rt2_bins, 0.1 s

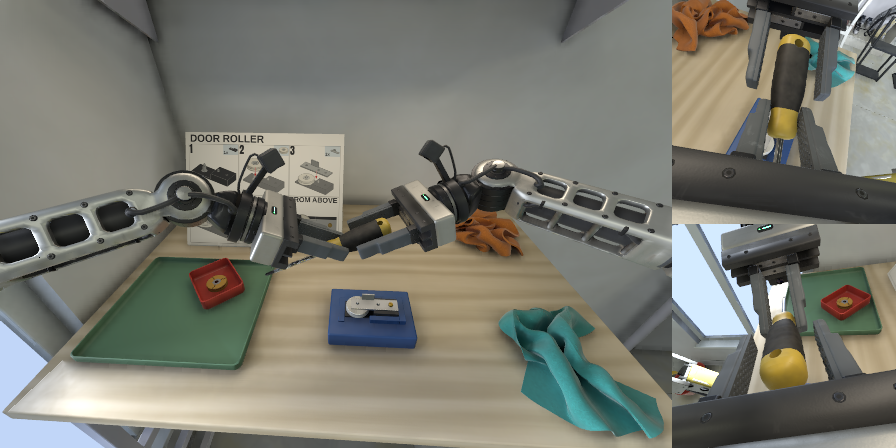R 444 -105 223, -2 95 -32, 100 2 0, 56. L 443 -68 212, 0 -89 -45, -100 0 -1, 27. Base. Head -9 34. Camera 127 -14 471, 81 -13 -57, -16 -99 0

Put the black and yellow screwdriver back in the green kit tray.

0 128 121 130 128 128 128 125 128 130 128 128 128 128 254 128 128 128 128 128
